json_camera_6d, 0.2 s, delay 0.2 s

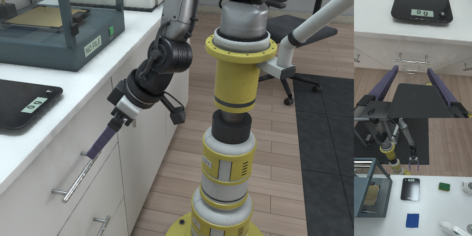R -149 42 677, -58 60 55, 24 -52 82, 80. Camera 600, 1 -84 -55
{"arm": {"position": [-0.149, 0.042, 0.677], "rotation": [-0.779, -0.607, -0.157, 0.241, -0.522, 0.818], "gripper": 0.080}}

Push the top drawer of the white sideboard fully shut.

{"done": true}
